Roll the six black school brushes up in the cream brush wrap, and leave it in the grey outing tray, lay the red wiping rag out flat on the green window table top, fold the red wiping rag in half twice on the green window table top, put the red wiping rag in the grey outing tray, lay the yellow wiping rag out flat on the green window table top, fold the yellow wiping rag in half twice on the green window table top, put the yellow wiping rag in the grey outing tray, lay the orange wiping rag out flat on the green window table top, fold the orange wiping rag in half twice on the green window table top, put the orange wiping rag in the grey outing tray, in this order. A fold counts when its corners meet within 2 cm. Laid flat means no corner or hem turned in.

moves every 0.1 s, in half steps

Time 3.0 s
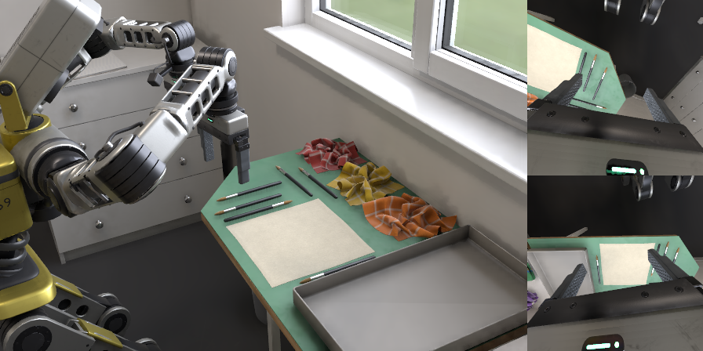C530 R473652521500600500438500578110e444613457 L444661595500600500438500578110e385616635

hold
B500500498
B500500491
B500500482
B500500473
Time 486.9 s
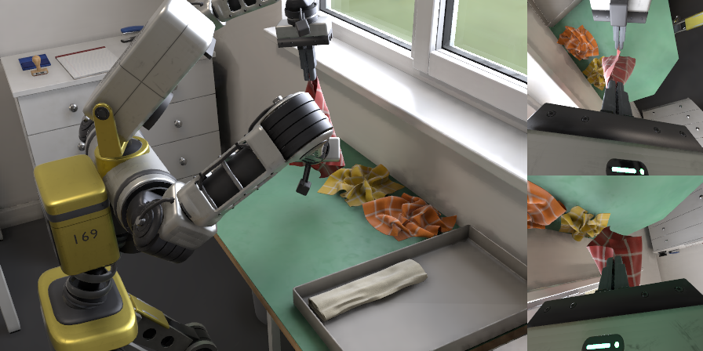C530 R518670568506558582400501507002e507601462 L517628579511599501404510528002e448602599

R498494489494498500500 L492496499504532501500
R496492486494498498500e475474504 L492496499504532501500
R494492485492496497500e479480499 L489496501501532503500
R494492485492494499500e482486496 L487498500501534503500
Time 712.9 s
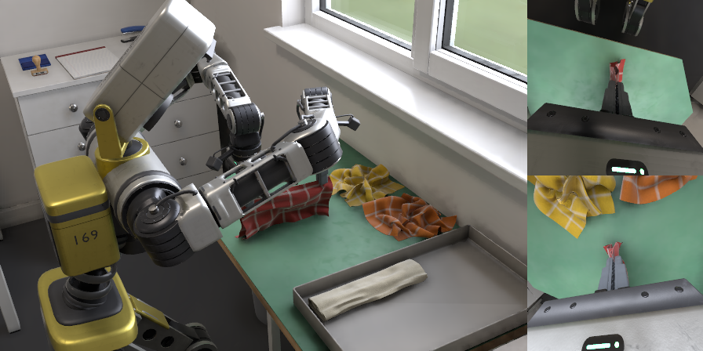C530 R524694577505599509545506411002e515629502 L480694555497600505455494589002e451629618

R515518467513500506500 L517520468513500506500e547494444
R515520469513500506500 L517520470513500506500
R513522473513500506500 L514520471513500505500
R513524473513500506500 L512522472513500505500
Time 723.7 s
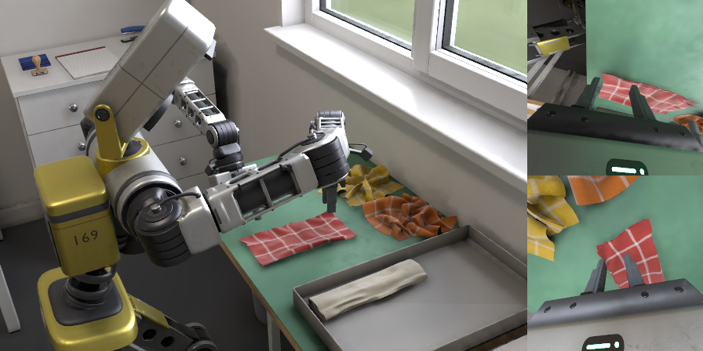C530 R527706568499600501515501401032e518635498 L478710559522587456586504551053e422646639

R500498481501538503506e506490481 L513500506511502506505
R499500478501536503500 L514500507511502506500
R500500477501536503506 L516498508511502504503
R498500474501536503500 L518500508511502504500
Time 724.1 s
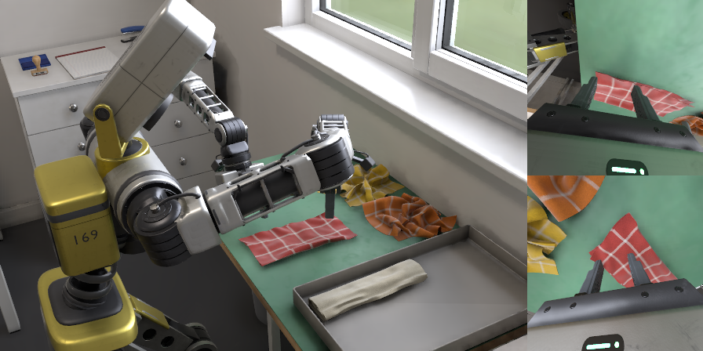C530 R527706563498600502488502401044e520633493 L481710560518591463587503550061e428643637

R499500472499536502506 L520500509509502503500
R498500470499536502500 L521502507511502504500
R498502470501536503506 L523502508511502506505
R494502468501536503500 L525502508511502506500
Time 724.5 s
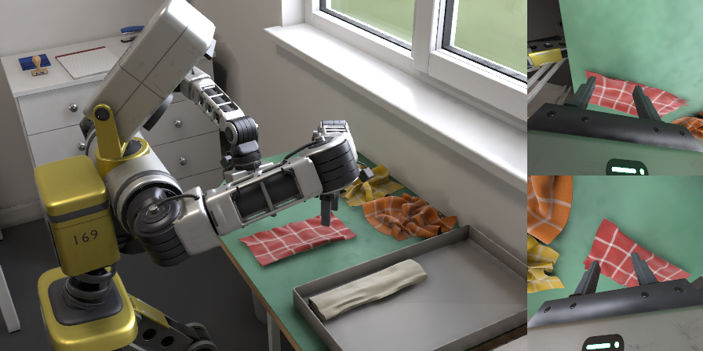C530 R526706557497600503462502408056e521631487 L486710562514594470587502549066e433642634

R494504468501536503506 L525502508509502503503
R492504468501536503500 L523502506511502504500
R490506467501536503507 L525502506511502504503
R488508468501536503500 L526504505511502504500
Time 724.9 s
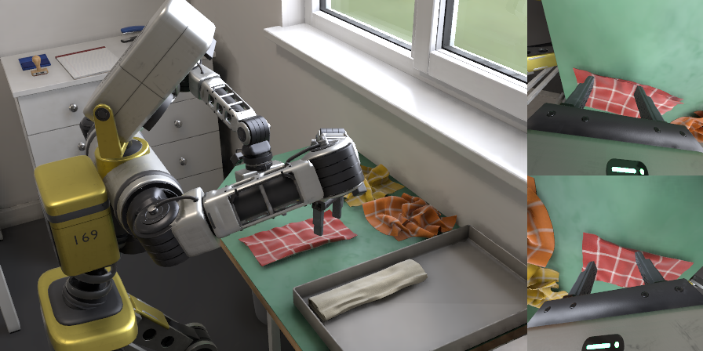C530 R524707550496600505439502421069e522629480 L491711564511597477588501547072e439640631

R486508472501534503506 L525506506511502504500
R483510475499534502500 L524506504511502504500
R482512477499536502500 L522506503509502503500
R481512481501536503500 L520506503509502503500
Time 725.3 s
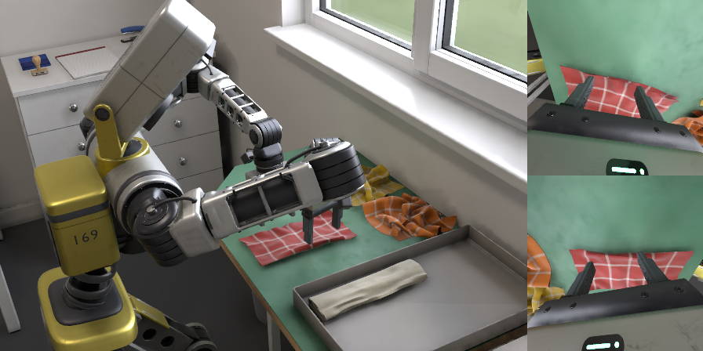C530 R521709545497600507420501440075e522627475 L496712565508598484589500546072e445639627

R480512485501534503500 L521506501511502506503
R479514488501528503500 L521506501511502506500e527492476
R480514491501518503500 L519508500509502503500e525490475
R481512494499508502500 L516508501508500503500
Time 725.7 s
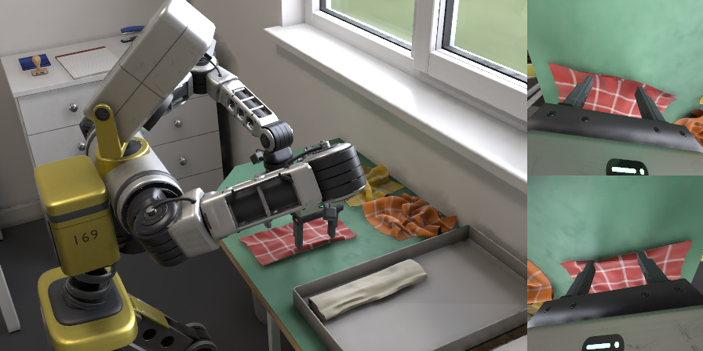C530 R517712542496600508411500455075e522627473 L500713565504600491589500545075e451638622

R484510497 L515506501
R485510499500500500500 L511506499500500500500
R487508500 L509504499
R492506499 L507502498
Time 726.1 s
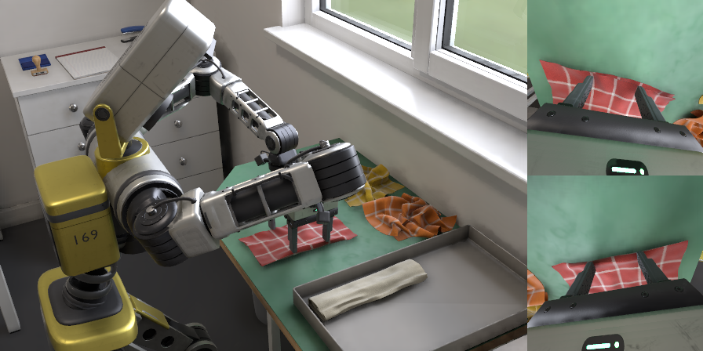C530 R514714542496600508411500455075e522627473 L502714565504600492589500545075e453639620

hold
R500500500
hold
L500502500
R500504500 L499506502
R500508500 L499510502
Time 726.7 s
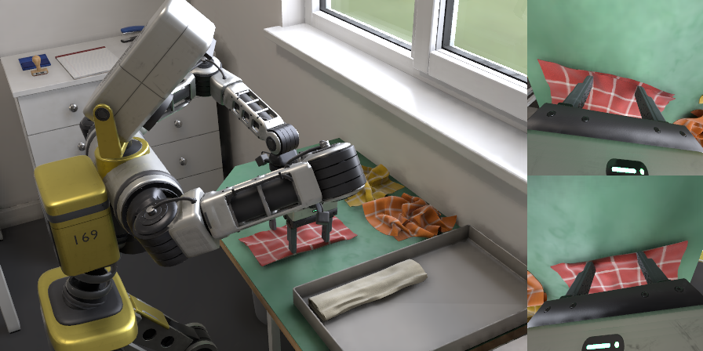C530 R514714542496600508411500455075e522627474 L503715565504600492589500545075e453639620

R500514500 L500512500
R502516501 L500514500
R500514500 L500514500
R499518497 L500512500
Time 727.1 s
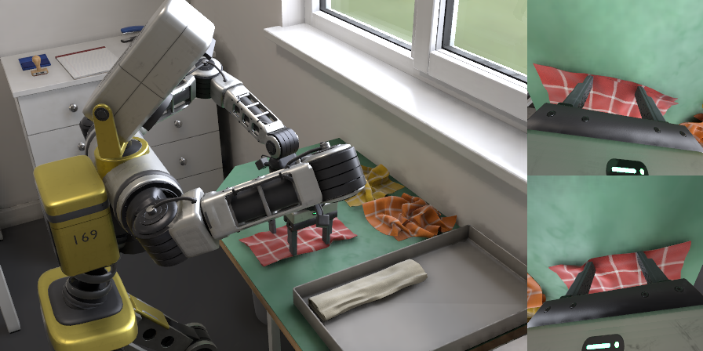C530 R514717542497600508411501455075e522628474 L502718565504600492589500545075e454641620

L500506500500500500497
L500506500500500500509
R501504498500500500492 L500506500500500500495
hold
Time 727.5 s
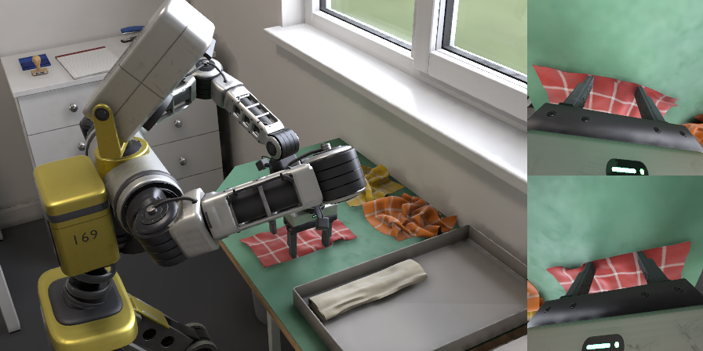C530 R514718542496600508411500455067e523629474 L503718565504600492589500545069e454641619

hold
hold
R502504501498500499493 L500506500500500500492
hold
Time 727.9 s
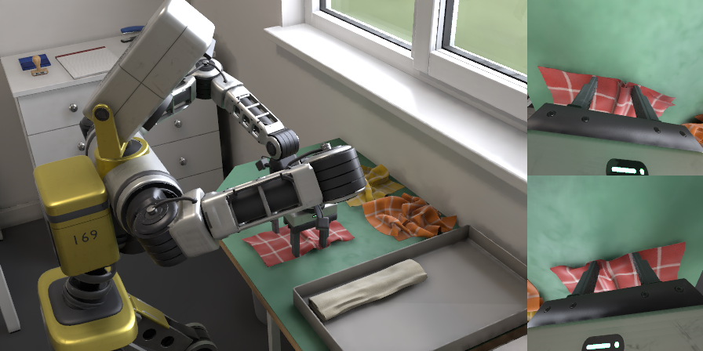C530 R514718542497600508411500455060e523629475 L502718565504600492589500545060e454641619

hold
R501504498
R501504498500500500493 L500506500500500500493
hold
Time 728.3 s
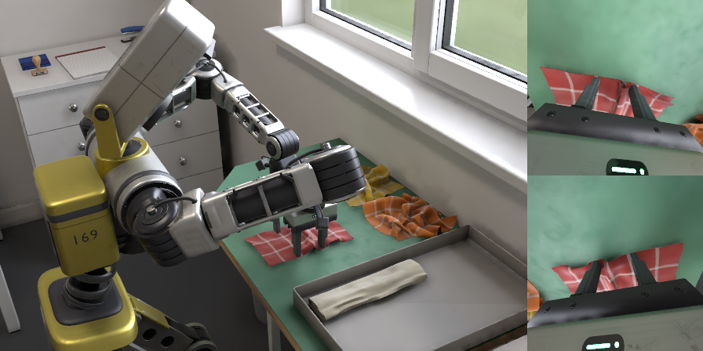C530 R514718542497600508411501455053e523629475 L503718565504600492589500545053e454641619

hold
hold
R500504500500500500493 L500506500500500500493
hold
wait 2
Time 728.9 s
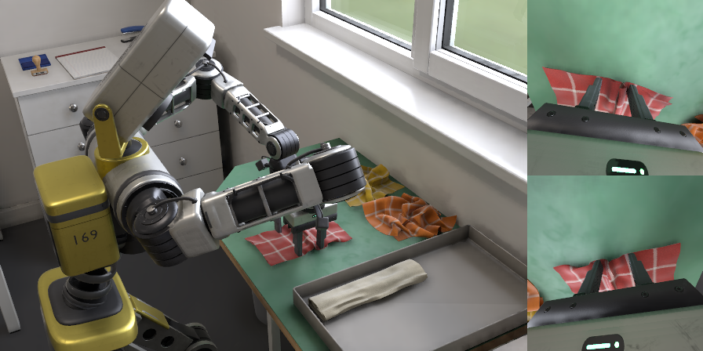C530 R514718542497600508411501455046e523629475 L503718564504600492589500545047e454641619

R501504498499500502493 L499506502500500500493
Re498494499
hold
hold
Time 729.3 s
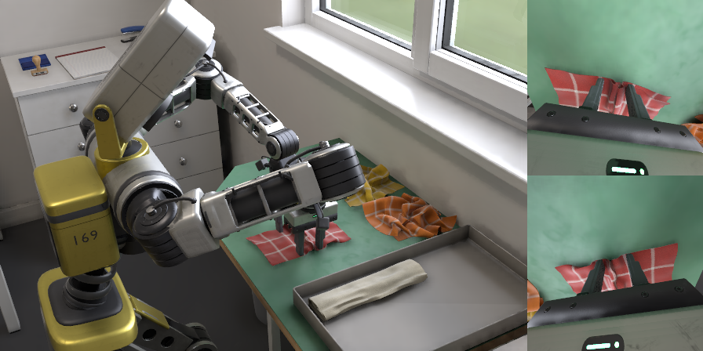C530 R514718542496600508411500455039e522628475 L502718564504600492589500545040e454641619

R500504500
R500504500500500500493 L499506502500500500493
hold
hold
hold
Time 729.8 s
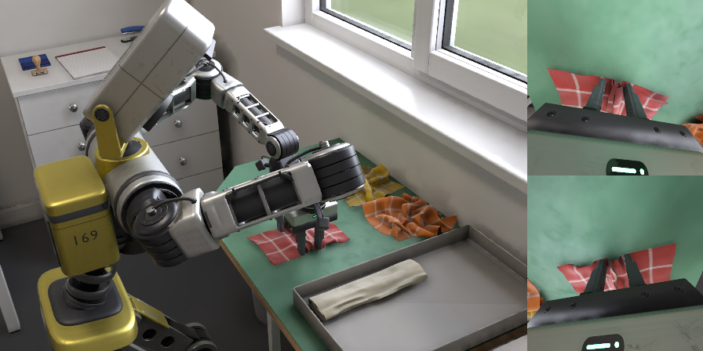C530 R514718542497600508411501455033e522628475 L502718565504600492589500545033e454641620

R498504499499500502493 L500506500502500501493
hold
hold
hold
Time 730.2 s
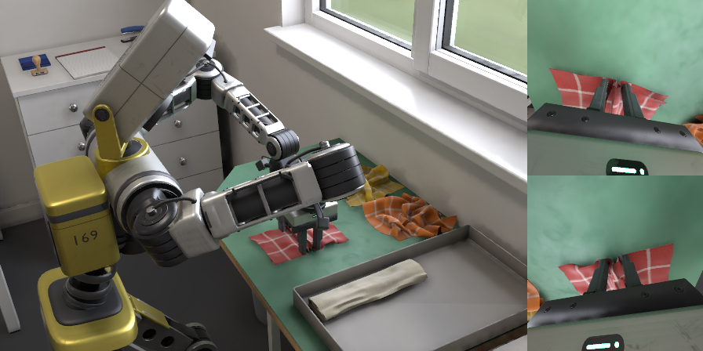C530 R514718542496600508411500455026e522628475 L503718564504600492589500545026e454641619

R501504498500500500493 L499506502500502500493
hold
hold
hold
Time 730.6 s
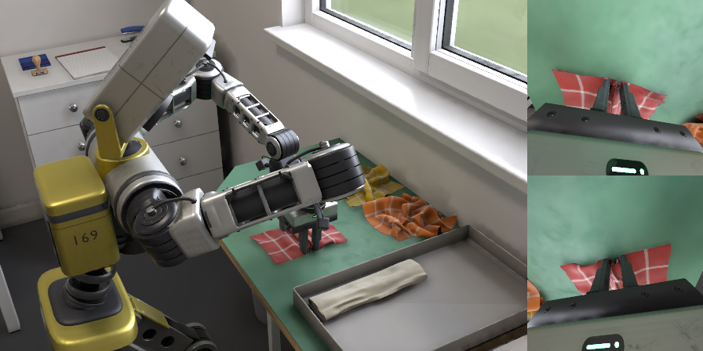C530 R514718542497600508411501455019e522628475 L502718564504600492590500545020e454641619

R500504500497500501493 L499506502500500500492
hold
R498504499500500500500
hold
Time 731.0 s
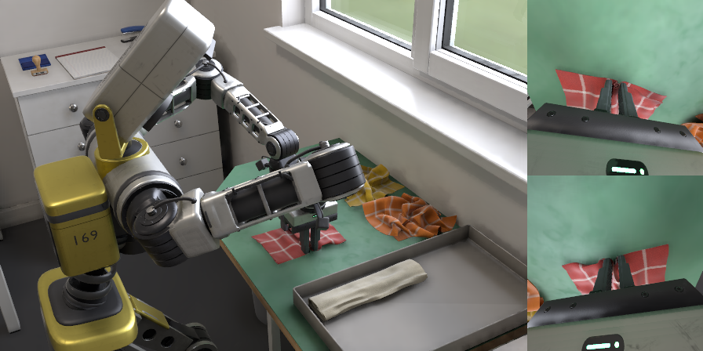C530 R514718542497600508411501455013e522628475 L502718564504600492590500544013e454641619

R501504498500500500494 L499506502500500500494
R501504498499500502494 L501506503500498500494
L500506500500500500495
L500506500500500500495
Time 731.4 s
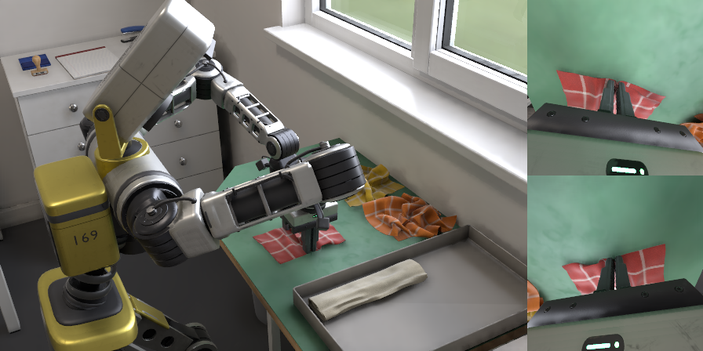C530 R514718542496600508411500455005e522628475 L503718565504600492589500545007e454641619

hold
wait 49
R501498498 L498502499
R501494498 L498496499
R500484500 L497486501
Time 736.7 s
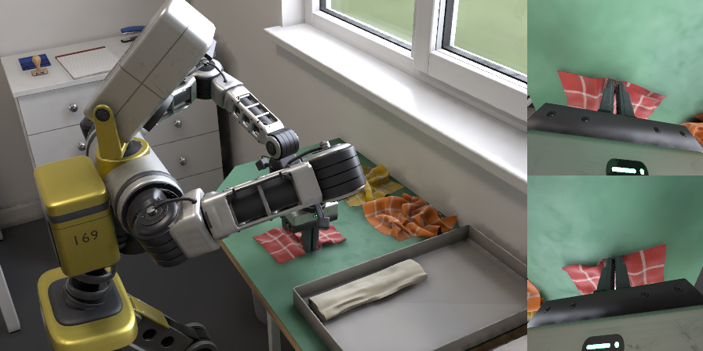C530 R514717542496600508411500455005e522628474 L503717564504600492589500545006e454641620

R500474500 L499476502
R500468500 L500468500
R500464500 L501462498
R500458500 L500458500
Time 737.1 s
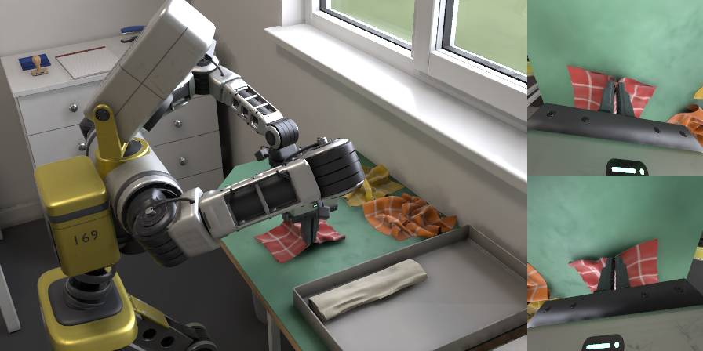C530 R514710542496600508411500455005e521625473 L503710565504600492589500545006e453638620

R500454500 L500456500e494472498
R502452501498498499500 L500452500500498500500
R501452503500494500500 L498452499502494501500
R503454503500490500500 L494454498500490500500
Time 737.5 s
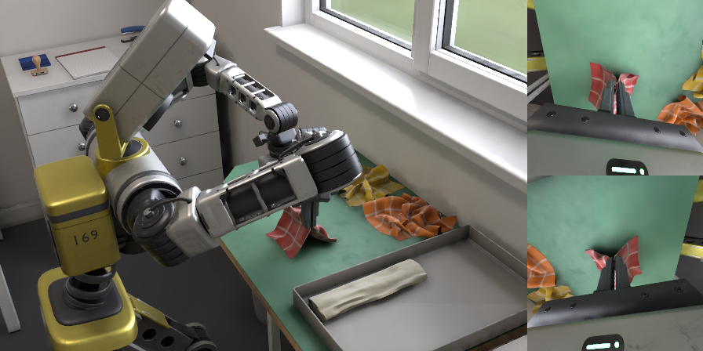C530 R514700542496600508412500452005e520621470 L502700564504600492588500548006e451632620

R506454502500484500500 L493454496500484500500
R506456506500478500500 L491458497500478500500
R507462511500474500500 L486460497500472500500
R505468516500468500500 L481466500500468500500e482470502
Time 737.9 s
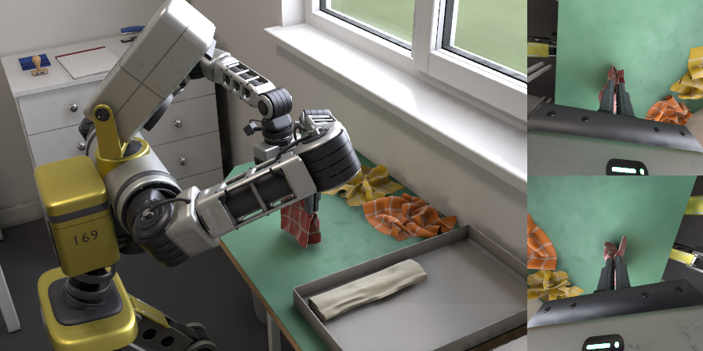C530 R515691544495600507421500438005e519619470 L500691564506600493578500562006e449628620

R501472522500466500500 L477472500500466500500
R496480524500466500500 L476480502498464499500
R493488527500464500500 L473488506498464499500
R489496532500464500500 L470494507500466500500
